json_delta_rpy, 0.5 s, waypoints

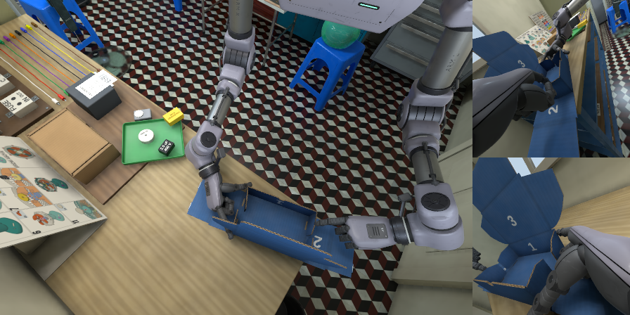R 440 -58 833, 5 91 -42, 100 -5 2, 96, tips 17 -33 113, 29 134 107, 5 40 64, -11 38 58, -27 35 53. L 415 213 856, 6 -23 -97, -26 94 -24, 0, tips 33 -78 94, 26 -109 122, 5 -40 64, -11 -37 59, -27 -36 55. Base. Camera 613 -64 1506, -44 -8 -89, -30 95 6

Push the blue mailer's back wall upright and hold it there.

{"right": {"position": {"x": -2.5, "y": 0.2, "z": -1.1}, "rotation": {"roll": 0.3, "pitch": 0.3, "yaw": 0.2}, "thumb": {"thumb_x": 0.0, "thumb_y": 1.1, "thumb_z": 1.1}, "index": {"index_x": 0.6, "index_y": 5.2, "index_z": -5.0}, "middle": {"middle_x": 0.0, "middle_y": -0.4, "middle_z": 0.4}, "ring": {"ring_x": 0.0, "ring_y": 0.0, "ring_z": -0.1}, "little": {"little_x": -0.1, "little_y": 2.3, "little_z": 3.6}}, "left": {"position": {"x": -6.5, "y": 20.3, "z": 21.6}, "rotation": {"roll": 1.6, "pitch": 0.3, "yaw": 2.7}, "thumb": {"thumb_x": 0.0, "thumb_y": 0.1, "thumb_z": 0.0}, "index": {"index_x": -0.6, "index_y": 8.3, "index_z": 2.1}, "middle": {"middle_x": 0.0, "middle_y": 0.0, "middle_z": -0.1}, "ring": {"ring_x": 0.2, "ring_y": 0.1, "ring_z": -0.5}, "little": {"little_x": 0.1, "little_y": -0.3, "little_z": 0.4}}}
